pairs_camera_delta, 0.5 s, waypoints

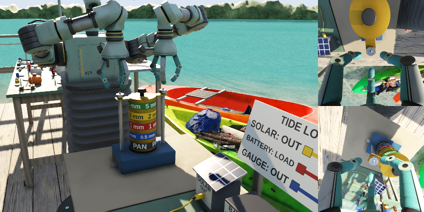R -152 -82 1054, 1 96 29, 96 -8 25, 50, tips 0 -33 146, 30 16 146, -27 18 147. L 23 -104 1121, 1 96 28, -76 -18 62, 49, tips 0 33 146, 27 -17 146, -29 -15 146. Base. Camera 579, 0 -95 -31

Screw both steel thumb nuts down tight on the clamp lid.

R: position x=-91 y=-41 z=-23 rotation rx=-14.0 ry=-8.4 rz=-11.1 grip=+5 thumb thumb_x=+0 thumb_y=-3 thumb_z=+0 index index_x=+1 index_y=+2 index_z=+0 middle middle_x=-3 middle_y=+0 middle_z=+0 | L: position x=+72 y=-60 z=+40 rotation rx=-14.4 ry=-8.7 rz=-9.7 grip=+6 thumb thumb_x=+0 thumb_y=+2 thumb_z=+1 index index_x=+3 index_y=-1 index_z=+1 middle middle_x=-2 middle_y=-2 middle_z=+0 | base forward=+0 left=+0 turn_left=+0.0
